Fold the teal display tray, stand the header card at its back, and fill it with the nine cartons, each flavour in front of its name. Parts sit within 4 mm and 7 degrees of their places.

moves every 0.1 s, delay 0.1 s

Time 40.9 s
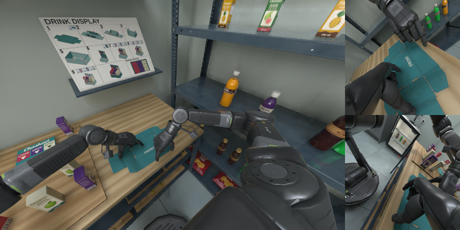C541 R492627328500600500422500437051t515502625i515592626m506544574r490540566l479539560e584576332 L449631335500600500422500437073t516513622i516394623m506457575r490460566l479461560e392575254 E466540

Li500507502
Lt499495501i500509503
Li500510503
Li501511503
Li501512503
Lt499495501i501512503
Li500513503
R499499500
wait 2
R492499508 L499497498t499495501
R485499517500501500500 L499487496
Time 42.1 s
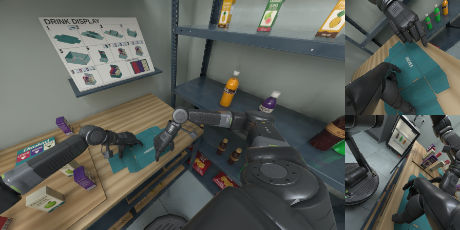C541 R492627328500600500422500437051t515502625i515592626m506544574r490540566l479539560e584576332 L449631335501600501422501437072t515513622i515397624m506457575r490460566l479461560e392575254 E466540

R479499523 L503487491
R478500524 L507493484500501500500t500502500i500493499e492493494
R477499525e473504511 L510498479t501504500i500488498
R477499525e472502510 L510498478i500488497
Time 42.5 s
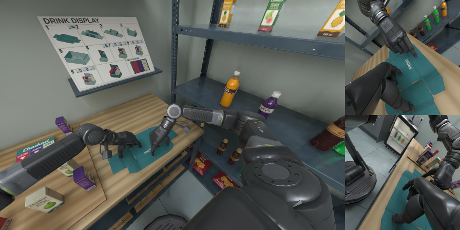C541 R485627336500600500421500438051t515502625i515592626m506544574r490540566l479539560e576579334 L451627331500600500422500437062t514509623i515407627m506457575r490460566l479461560e390572251 E466540

R477498526e471502509 L511498478
R477499526e471502508 L509500480500501500500
R477499526 L506507487i500497499
R478499525 L502513495
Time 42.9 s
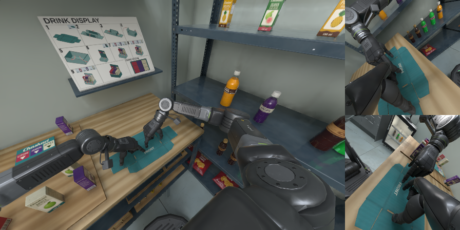C541 R475627348500600500421500438051t515502625i515592626m506544574r490540566l479539560e564579339 L455627323500600500421500438071t515512623i515397625m506457575r490460566l479461560e388571248 E466540

R478499525500501500500 L501514498
R478499525 L500510499
R477499526 L499508498
R477500526
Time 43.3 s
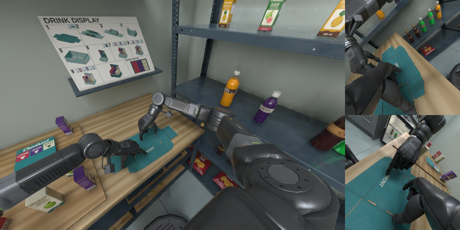C541 R467627357500600499421499439051t515502625i515592626m506544574r490540566l479539560e550580341 L456630322500600500421500438073t515513623i515395624m506457575r490460566l479461560e388574248 E466540

R478500525 Lt500498501
R480499523
R485498517
R490499512 Lt499497501
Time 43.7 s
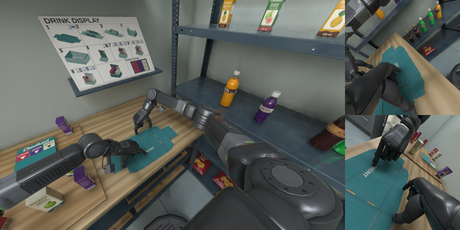C541 R457627370500600499421499439051t515502625i515592626m506544574r490540566l479539560e534577341 L456630323500600500421500438073t515514623i515395624m506457575r490460566l479461560e388574248 E466540

R495499506
Li500499500
hold
R500499500 Lt499497501
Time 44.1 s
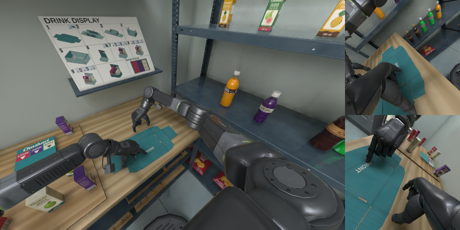C541 R454627373500600499421500439051t515502625i515592626m506544574r490540566l479539560e529576341 L456630322500600500421500438073t515513623i515395624m506457575r490460566l479461560e388574248 E466540

hold
Lt499496501
R500502499
R500507498501501500500 Li500498499
R501510497
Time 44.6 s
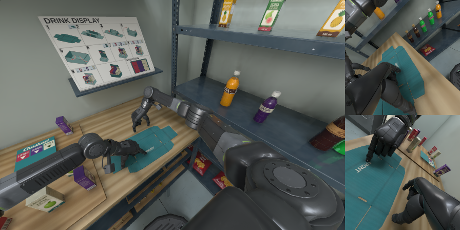C541 R454628373500600500421500439051t515502625i515592626m506544574r490540566l479539560e529576341 L456630323500600500421500438073t515513623i515395624m506457575r490460566l479461560e388574248 E466540

R502510496
R504506495 Lt499495501
R506506492
R506504491e513502501 Lt500495502
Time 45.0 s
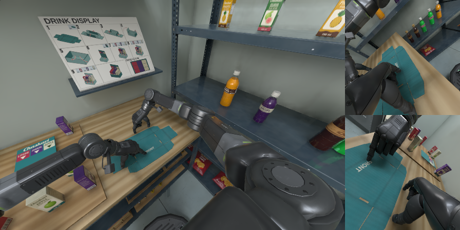C541 R455630372499600501420500440052t513502624i514592626m506544574r490540566l479539560e531578341 L456630323500600501421500438073t515513622i515395624m506457575r490460566l479461560e388574249 E466540

R505502494i501499500
R503498497t502502500 Lt500494502i501497499
R503495496t502509501i502491501m500500498r500500498l500500499
R504491495t502517500i502483501m500500497r500500497l500500497
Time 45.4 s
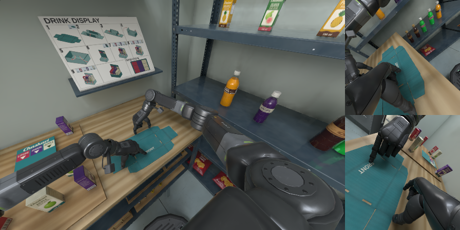C541 R456629370500600501420500440051t514502624i513593625m506544574r490540566l479539560e534578341 L456630322500600500421500438072t515513623i516395624m506457575r490460566l479461560e388574248 E466540

R505487494m500500497l501500497
R505485492t501510500i502491500m500500497r500500497 Li499498499
R504484490t502506500i503498500m500500497r500500497l501501497 Lt499494501i498498499
R505484489t501499500i502504500m500500497
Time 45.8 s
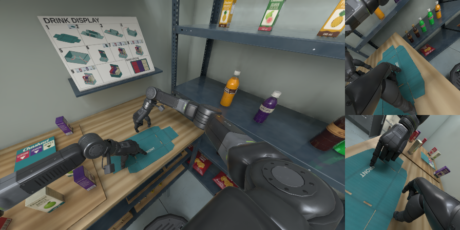C541 R458625369500600501420500440038t514510625i514581626m506544571r490540563l479539557e538577342 L456630322500600500421500439073t515513623i517394624m506457575r490460566l479461560e388574248 E466540

R506486491t500489500i500512500m500500504r500500502l500500503
R507489491l499501503
R507492490l500500503
R509494489r500500502l500500502 Lt500496501i498500500
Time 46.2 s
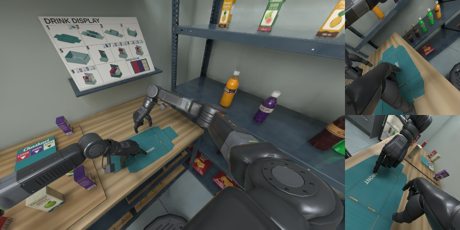C541 R460619364500600501420500439049t515504625i515591626m506543573r491540564l479540558e542576343 L456630322500600500421500439072t514512623i516393623m506457575r490460566l479461560e388574249 E466540

R510495486
R511498485r500500502 Lt501496501
R511502485e519500498 Li498501500
R511506486
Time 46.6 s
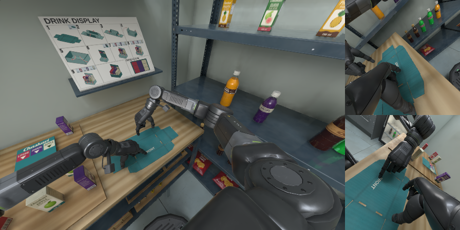C541 R464618359500600501420500439051t515502625i515592626m506544574r491540566l479540559e549576342 L456630322500600500421500439073t514512623i515393623m506457575r490460566l479461560e388574249 E466540

R509508488
R507510490
R506511491
R506509493 Li498502501
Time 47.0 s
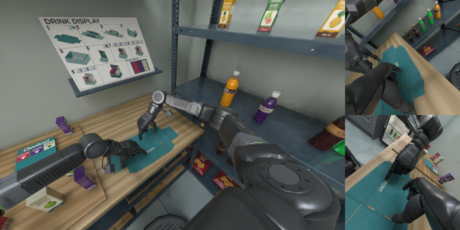C541 R468622354500600500420500439051t515502625i515592626m506544574r491540566l479540559e555578342 L456631322500600500421500439073t515512623i515393623m506457575r490460566l479461560e388574249 E466540

R503504496
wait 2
Lt502495501
hold
R497496503
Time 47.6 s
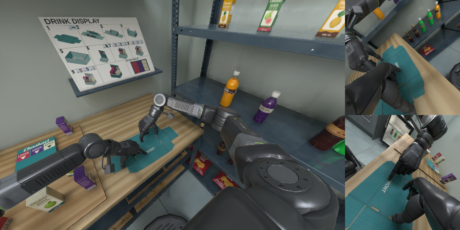C541 R469624353500600500420500439051t515502625i515592626m506544574r491540566l479540559e557579341 L456631322500600500421500439072t515513622i515394624m506457575r490460566l479461560e388574249 E466540

R493490508
R490488513 Li499502501
R488489515
R487488516
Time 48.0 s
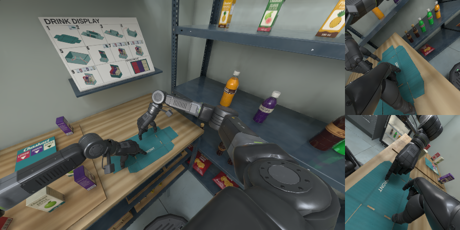C541 R467621356500600500421500439051t515502625i515592626m506544574r491540566l479540559e554578342 L455631322500600500421500439072t515512623i515394624m506457575r490460566l479461560e388574249 E466540

R488484515
R496482505
R509482488
R522490472 L500502499
